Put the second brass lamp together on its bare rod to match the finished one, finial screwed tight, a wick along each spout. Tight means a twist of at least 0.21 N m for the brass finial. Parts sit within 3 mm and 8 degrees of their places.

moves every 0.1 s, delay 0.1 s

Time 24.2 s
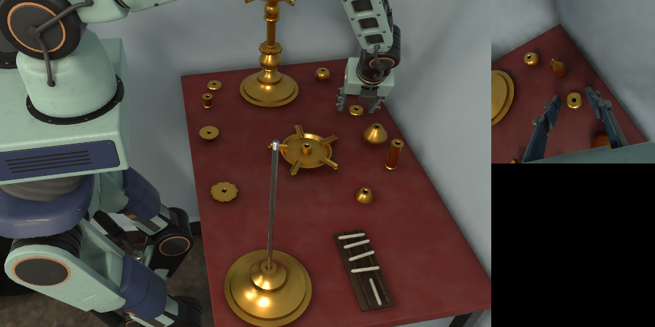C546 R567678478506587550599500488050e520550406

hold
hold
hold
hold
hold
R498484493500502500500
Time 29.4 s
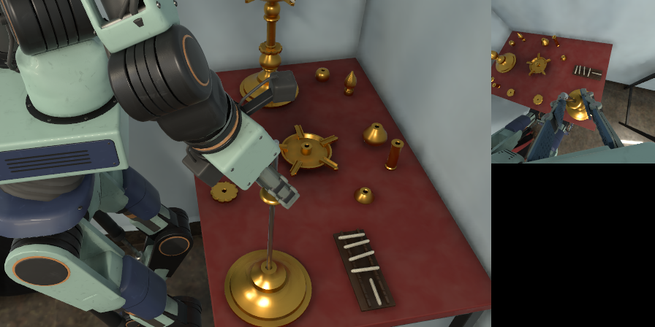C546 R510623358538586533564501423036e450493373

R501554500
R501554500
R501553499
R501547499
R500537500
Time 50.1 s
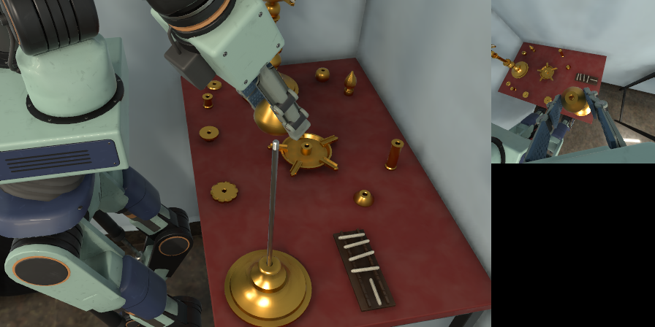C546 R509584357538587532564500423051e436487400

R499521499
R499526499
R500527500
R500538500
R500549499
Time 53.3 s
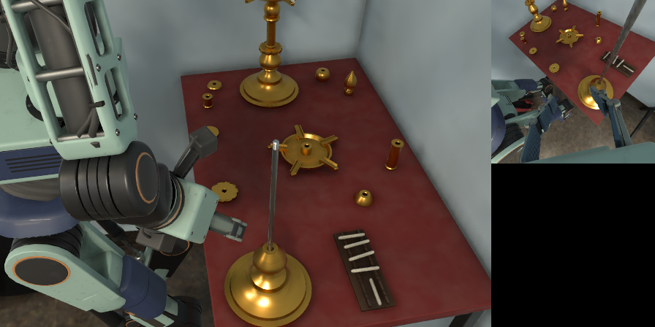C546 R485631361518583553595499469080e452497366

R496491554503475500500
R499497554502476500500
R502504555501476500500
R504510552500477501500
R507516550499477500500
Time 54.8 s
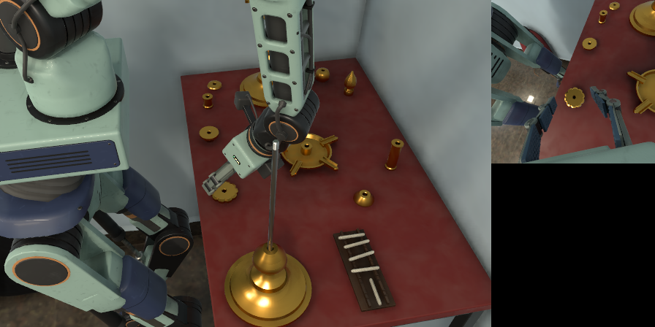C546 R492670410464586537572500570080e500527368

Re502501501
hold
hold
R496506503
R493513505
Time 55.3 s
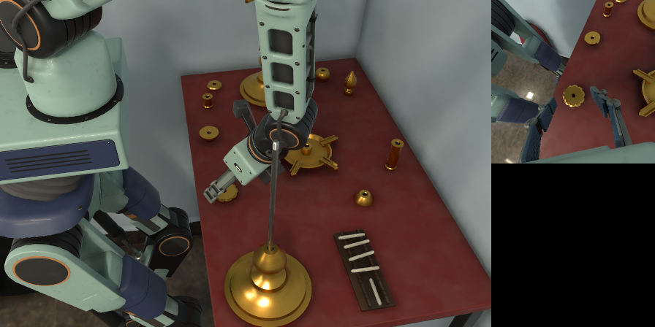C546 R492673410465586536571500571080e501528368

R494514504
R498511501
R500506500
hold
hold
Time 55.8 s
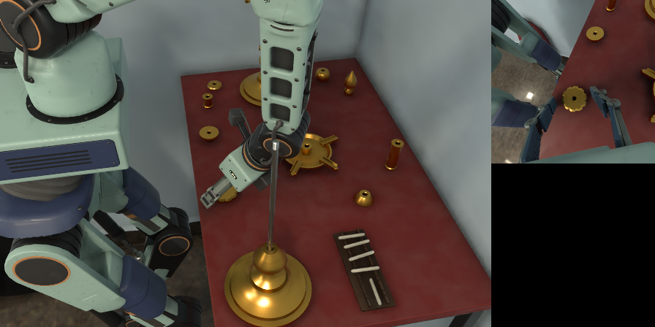C546 R490678411464586536571500571080e503533368

hold
hold
R500500500499500500460
R500500500499500500460
R500500500500500500460
hold
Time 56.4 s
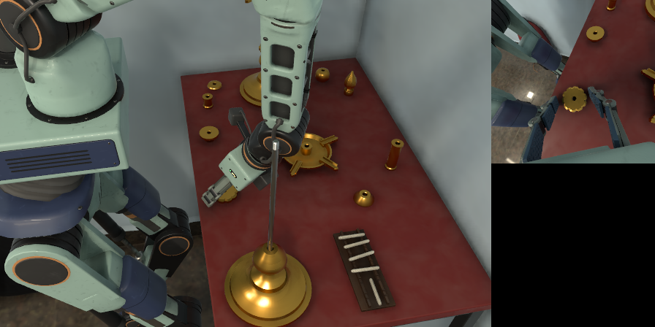C546 R490678412465587535571500571059e504532368

hold
hold
hold
hold
R505482498500503500500
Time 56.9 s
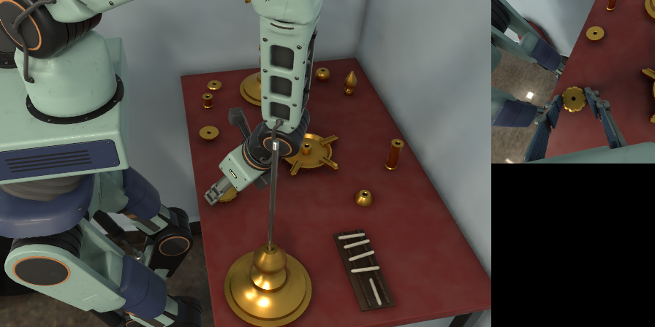C546 R490678411465587535571500571055e503532368

R511464496500506500500
R517453493500507499500
R521452491500507500500
R524453488500507500500
R526454487500507500500e471470511
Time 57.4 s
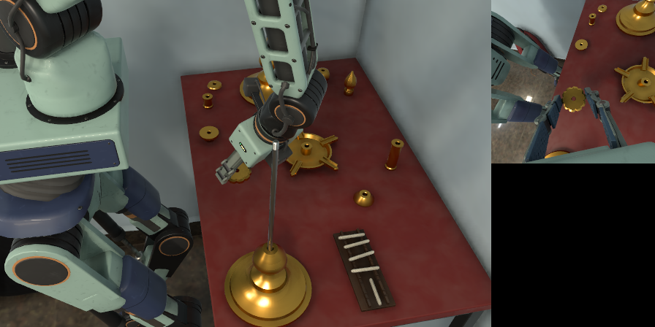C546 R500655407470588538579500561055e487513370

R527454486500507500500e474475512
R528454485500508500500
R526456483500510500500
R525455480500513500500
R521455478501517501500
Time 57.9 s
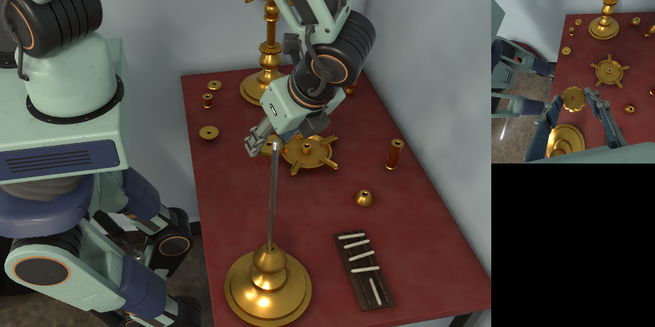C546 R515628397479588543590500543055e473501375

R518454476501521501500
R513454474502526500500
R507454472502530500500
R501456472501531500500
R496458472501532500500
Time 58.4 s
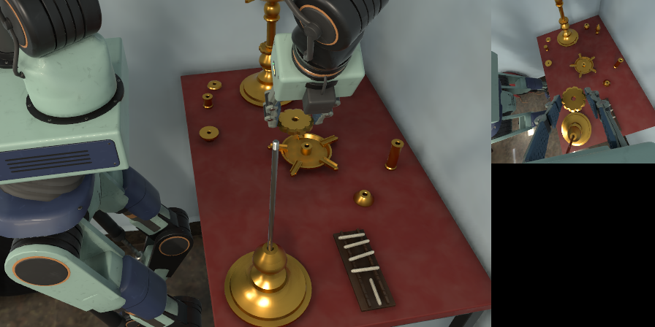C546 R519603382505587549600499492055e456492382

R492460470501533501500
R488463467501533501500
R486469465500531500500
R485474464500529500500
R486480467500526501500
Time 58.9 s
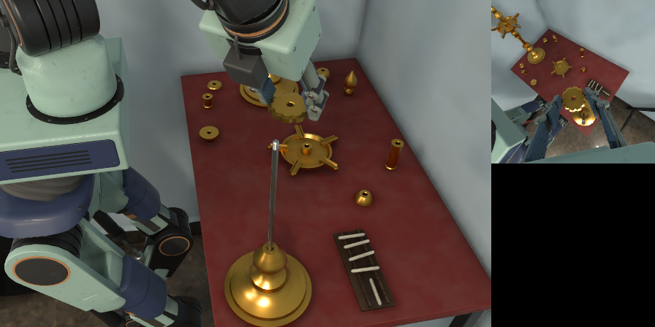C546 R512587365530586540580499441055e439487396

R489487474500520501500
R494493484500513500500
R497497492500507500500
R499499497500504500500
R499500498500503500500
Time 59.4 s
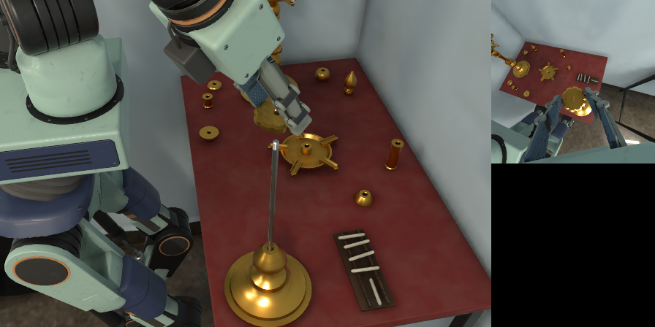C546 R509583357538586533565500424055e436487400

hold
hold
hold
R501512500
R501524500
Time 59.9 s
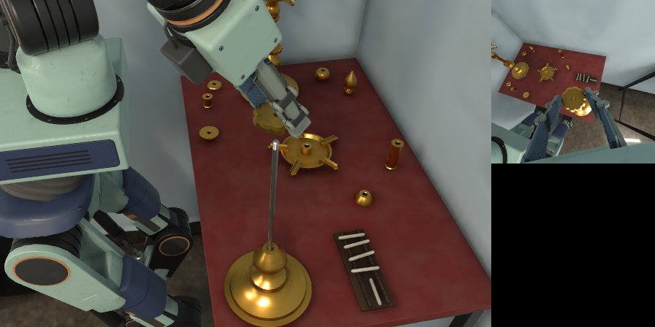C546 R509585357539587532564500423055e436487400

R501524500
R500520500
R499527500
R500539500
R501545500
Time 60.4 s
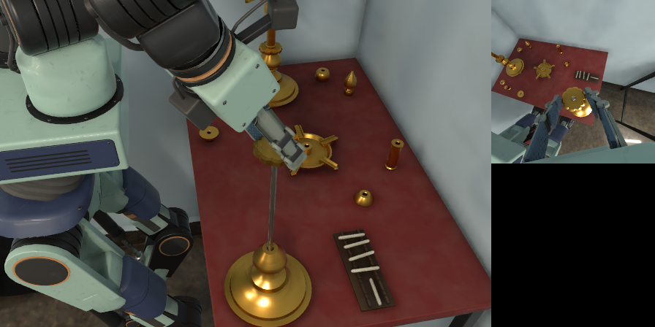C546 R509604357539586532564500423055e441488391

R500547500
R500549500
R501549500
R501548500e518516462
R501547500
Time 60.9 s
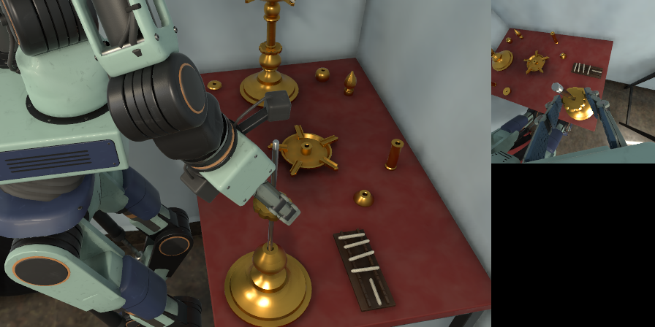C546 R509628357539586533564500423055e452494372

R500546500
R500540500
R500530500
R501519500499500501516
R501509500
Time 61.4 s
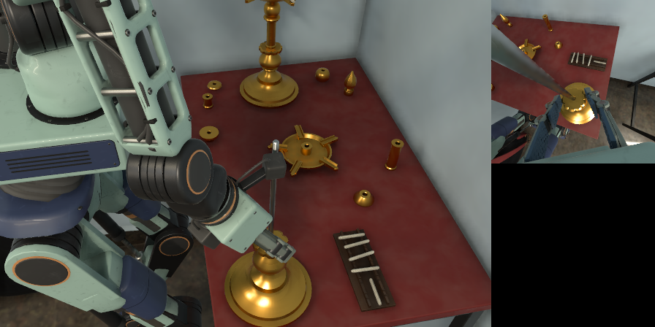C546 R509647357539586532564500423056e458505355

R500503500
hold
hold
hold
R494490486500496500500
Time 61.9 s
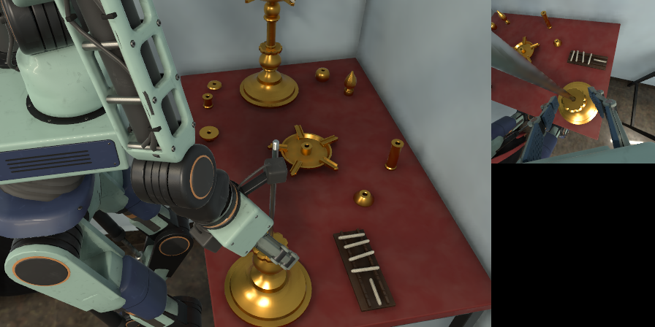C546 R509648357538587532564500423071e458505355

R490481471499492500500
R498480464499487501500
R512485465499483502500
R529492476498483503500
R542497490498486502478
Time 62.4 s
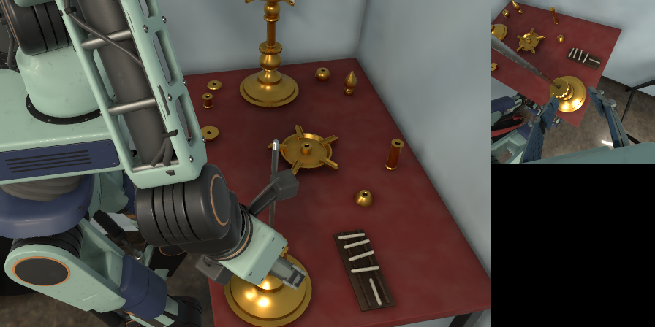C546 R515639340526588538582500443071e463506355

R548502507498490501500
R547505520499495500500
R545506529499498499500
R542507534
R538508538500500499500
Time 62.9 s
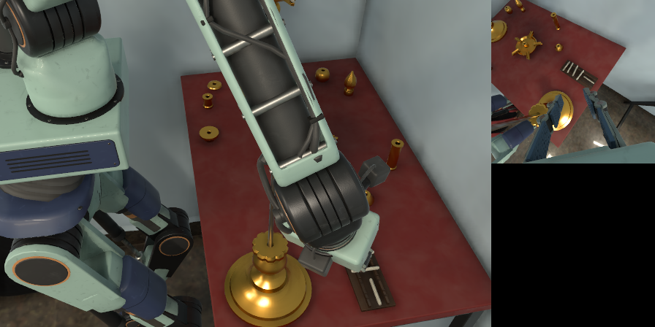C546 R539643353523589539586500449049e477512358

R535508541
R531507543
R527507546501500499500e518503517
R522507549501499499500
R519507550501498499500
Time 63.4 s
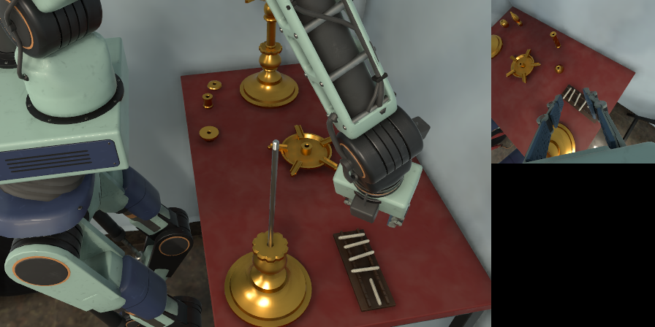C546 R554646376523588541587500450049e487515366

R518506550501498499500
R518506550501498499500
R519506550501498499500
R520506550501498499500
R522507548501498499500
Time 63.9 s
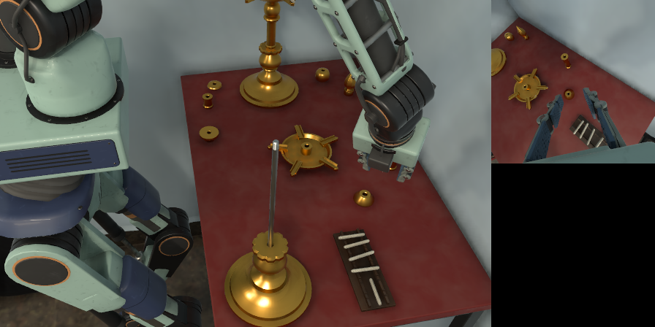C546 R564650403522588543589500454049e496518375

R523508549
R522510545501499499500
R521512542501498499500
R516512530501498499500e515515517
R510511519
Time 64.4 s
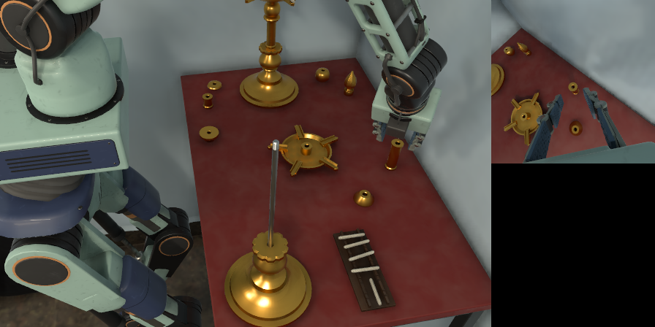C546 R576656427521587545590500457049e506526386

R504506508
R501502502500500500500
hold
hold
R504511505
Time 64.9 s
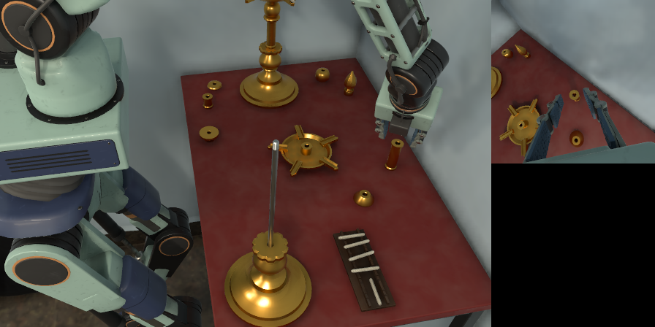C546 R577657428521587545590500457049e508528388

R507522510
R505531509
R501532503
R499527499500500499500
R500519499
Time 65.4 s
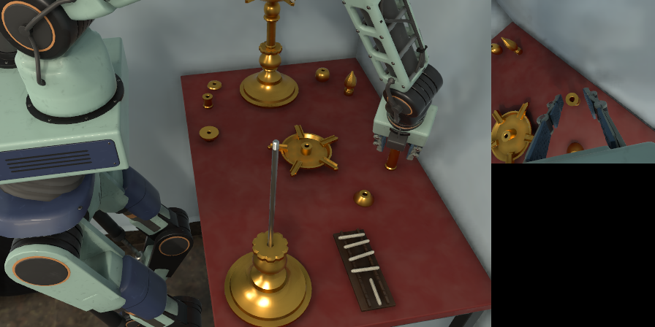C546 R579673431521587545591500458049e514540386

R500509500
hold
hold
R500500500500500500460
hold
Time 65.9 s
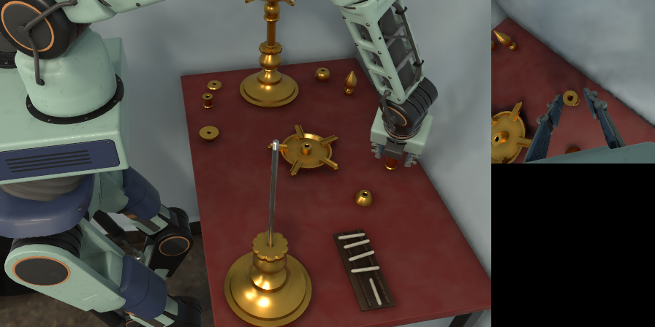C546 R579674431521586545591500458046e515542386

hold
hold
hold
hold
hold
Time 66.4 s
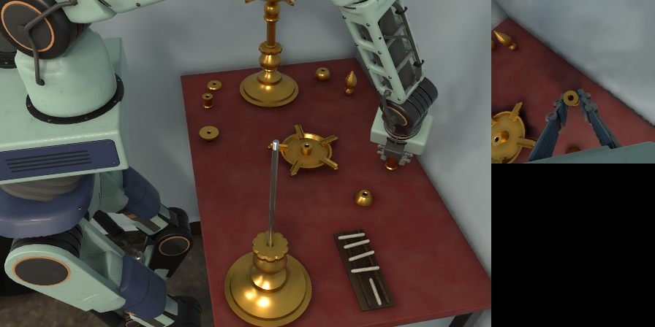C546 R579674431521586545591500458024e515542386

hold
R496483495500501500500
R491466490500502500500
R486456484500502500500
R482456479500502501500
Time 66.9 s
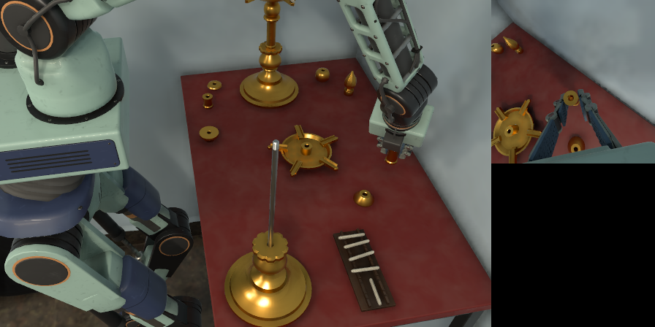C546 R574660425523587544589499455024e509531384

R479457475500503501500e470460494
R477459474e468463495
R476460473501502500500e466465496
R475461473500503501500e465466498
R475462473500504501500e464469500
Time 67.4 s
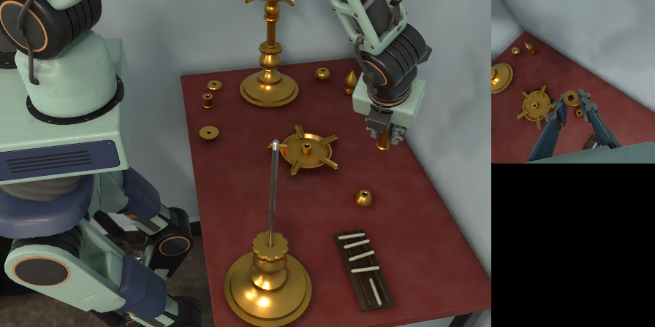C546 R562641413525587543587500450024e491511381

R475461472500504501500
R474461472500505501500
R474462472500506501500
R474462473500506501500
R474463472500505501500
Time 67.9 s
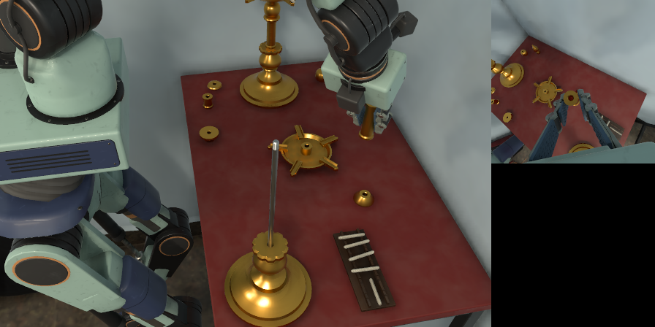C546 R548620398529587540581500442024e469496385

R474463471500505500500
R474464471500505500500
R473464471500504501500
R473465471500504501500
R472465470501504500500
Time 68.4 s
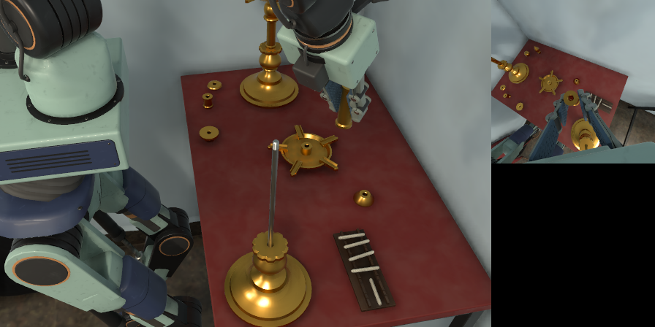C546 R532599381533587536575499434024e449489393

R471466468501504500500
R471469468500504500500
R470471467500505501500
R469475467501506500500
R471482468501506500500
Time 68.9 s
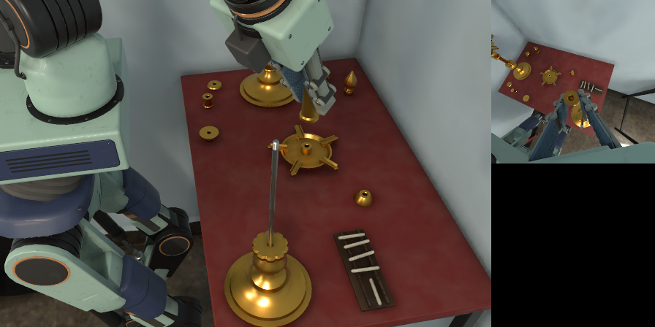C546 R515584363537586534568500426024e437487399

R478490476500505500500
R486496485500504501500
R492499492
R496499495500501500500
R499499497
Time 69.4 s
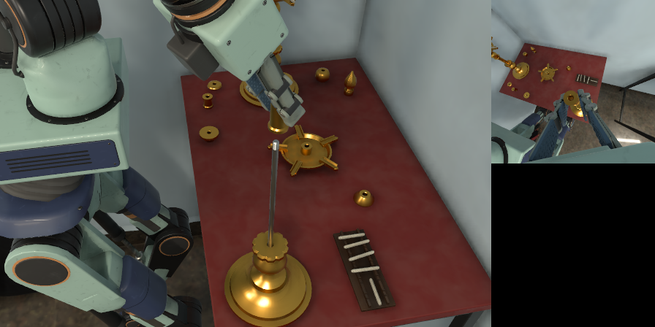C546 R509582357539586532564500423024e435487400

hold
hold
hold
R499509501
R499520501
R500525501
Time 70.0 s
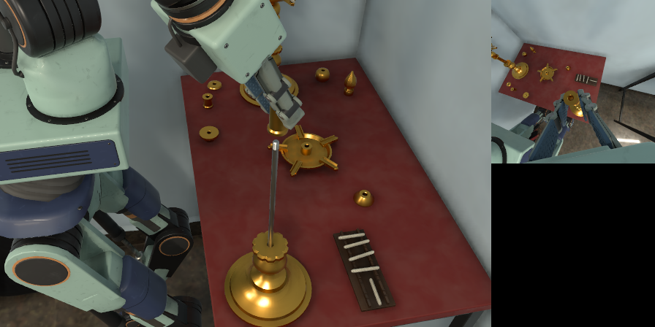C546 R509585357539586532564500423024e436487398

R500527500
R499537500
R500547499
R500552499
R500551500499501500500
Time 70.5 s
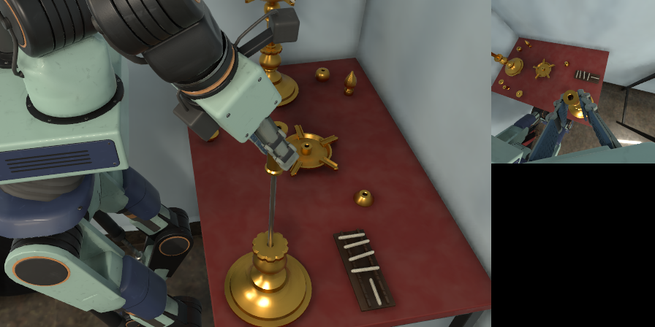C546 R509608357539586533564500423024e446489388

R500551500
R500551500
R500548499
R500545499
R500534500e514516472
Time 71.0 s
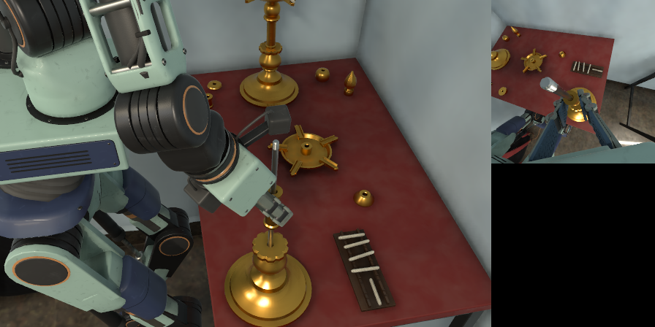C546 R509636357539586532564500423024e460498369

R500521500499500501517
R500509500
R500503500
hold
hold
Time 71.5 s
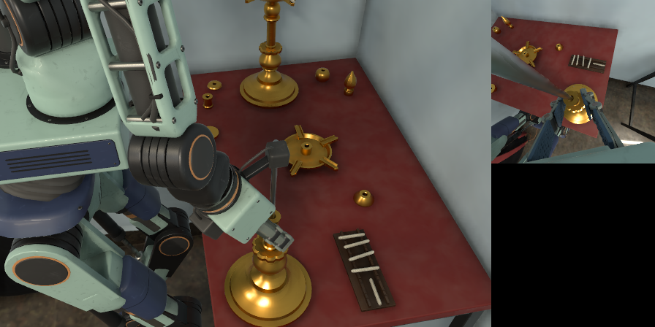C546 R509642357539587532564500423041e462500364

hold
R490486493498503503500
R481471486495506506500
R478464487493508509500
R481464491492509512500
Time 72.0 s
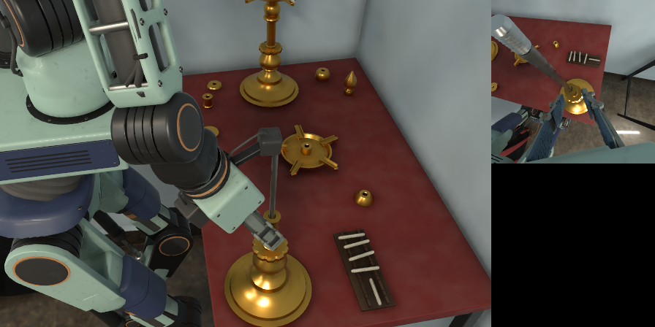C546 R503631353534591523558500418041e455493377

R484465495492510514500
R486467500493510515500
R489469504493511515500
R491471508493511515500
R492473515494511515500
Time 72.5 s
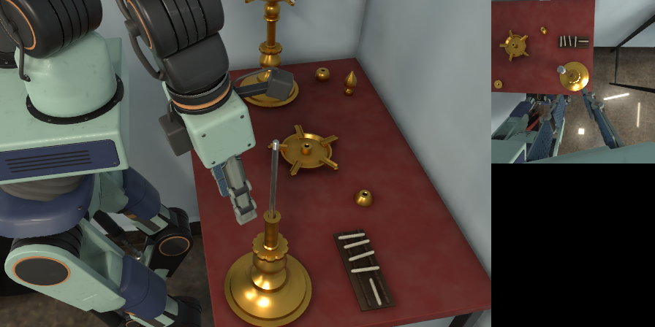C546 R496612355509600504538500408041e440487397

R494476522495511515500
R498480532495511514500
R501486542496510512521
R504493549498509510500
R506499553499508507500
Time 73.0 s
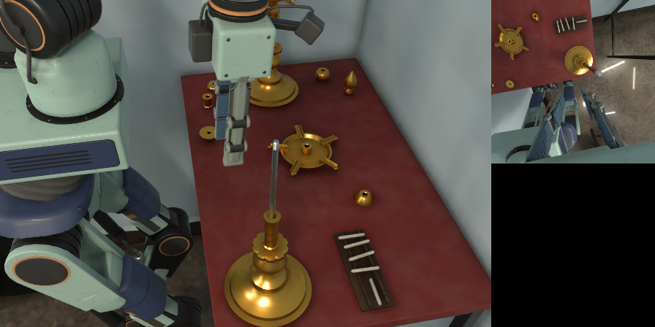C546 R496604373489599497522499402048e435486402

R508504555500506504500
R508507555501505502500
R508509554501505500500
R508510554502505499500
R506511553502504498500
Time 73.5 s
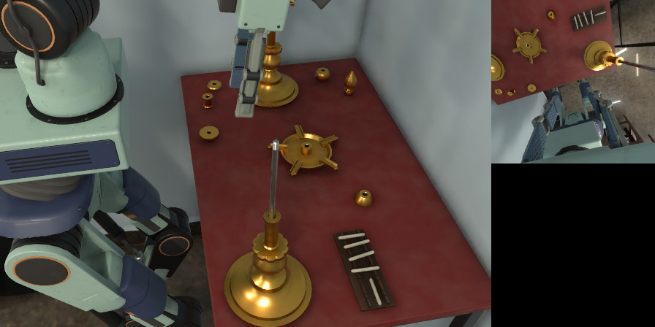C546 R500608405486599497510499401062e439487404

R505511554502504496500
R504511554502503495500
R502510554502503494500
R499509554502504493500
R496509554502504491500
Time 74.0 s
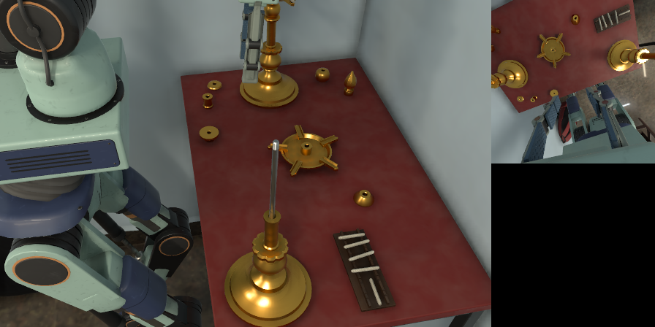C546 R502614434496600499503499400062e443487406

R492508554502504490500
R488507554502504488500
R484507551501503487500
R481508549501502487500
R479511548501501486500
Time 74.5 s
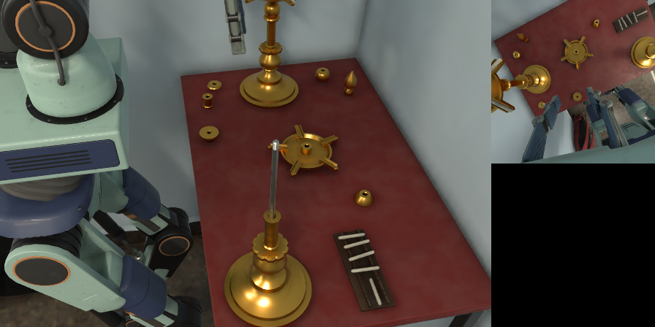C546 R495617459517599498498499400062e443487411

R477516546501500486500
R477523543501498487500
R480529540502496489500
R482535537502494490500e528521550
R485539533502493492500e523526554
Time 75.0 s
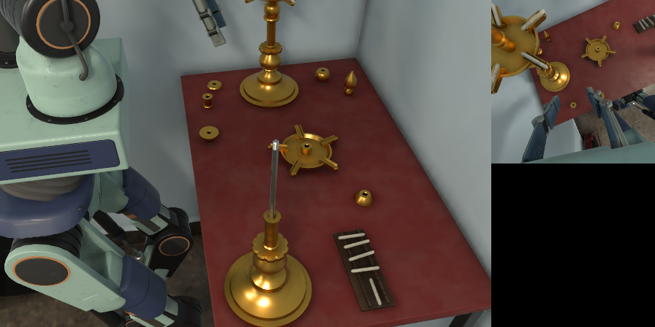C546 R482633484540591501505499400062e457494431

R488543531502492494500e517531556
R491545527501491495500e512534553
R493548525501490495500e510538552
R496548522502490496500
R498548520502491497500
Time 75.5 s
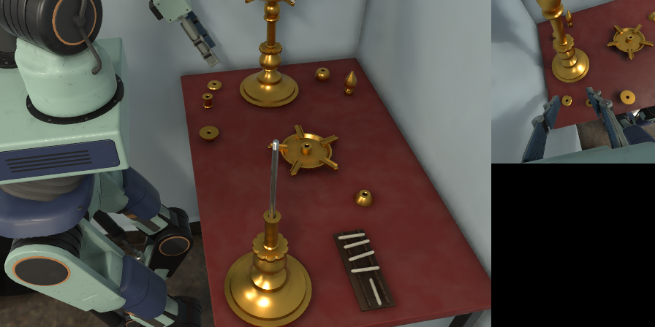C546 R478658499547588511522500403062e464514460

R500545517501493498500
R501535512501495499500
R503524507501497499500
R504512502
hold
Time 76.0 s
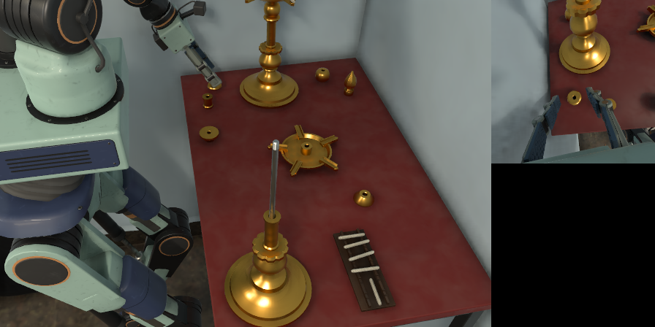C546 R478673504548586514529500404062e467530472

hold
hold
R500500500
hold
R502504501
R505511502
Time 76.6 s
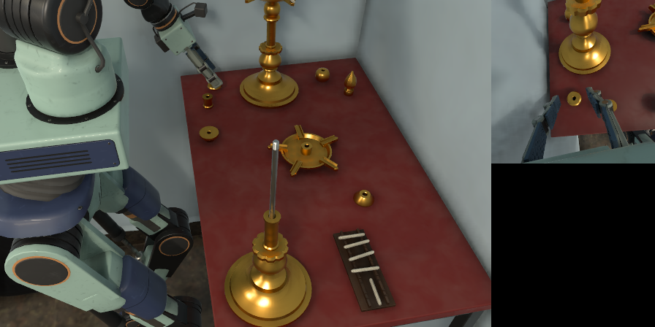C546 R478673504548587515529500404062e468530473

R505514502
R502513501
R500508501
R500504500
hold
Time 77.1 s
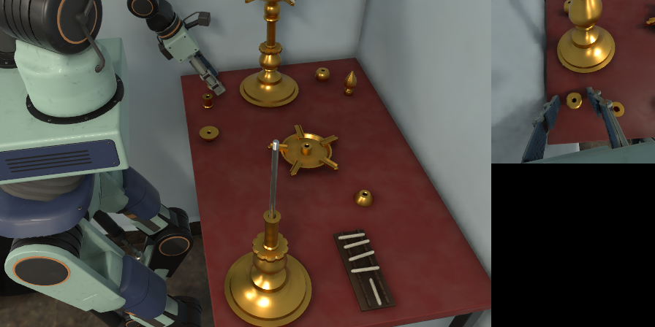C546 R480678504548586515529500404062e469535475

hold
R500501500500500500490
R500501500500500500490
R500501500500500500490
R500501500500500500490
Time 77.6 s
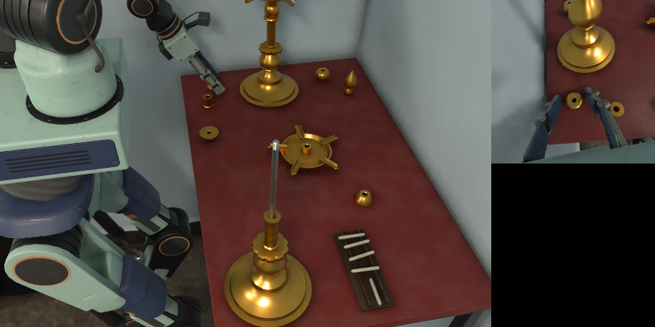C546 R479678504548586515529500404051e469535475

R501501500500500500490
R501501500499500500475
hold
R500501499500500500500
hold
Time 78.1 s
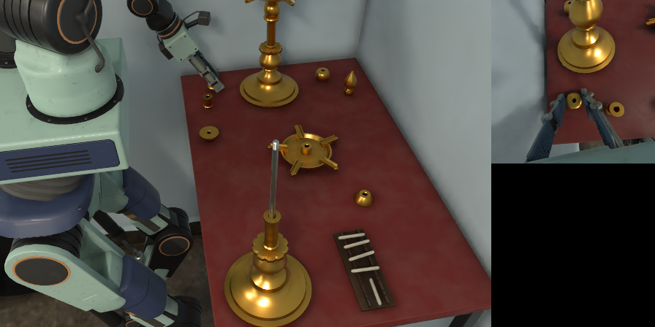C546 R480678504548586515529500404036e469535475

hold
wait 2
R502484493500503501500
R504467485499506503500
R507457476499510504500
R510458469499514505500
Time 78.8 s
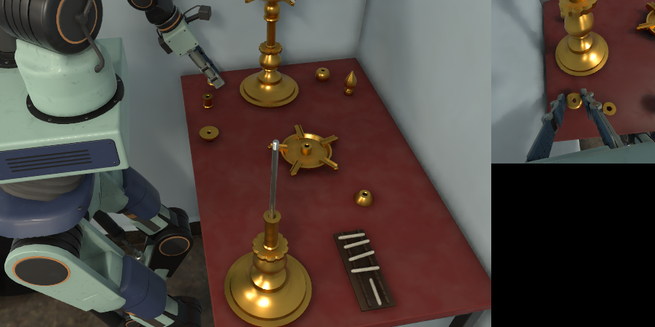C546 R481669500546588512523501403036e469523466

R513461465499515505500
R516463462499515505500
R520466462499513505500
R522467463499511505500
R525468464499509504500
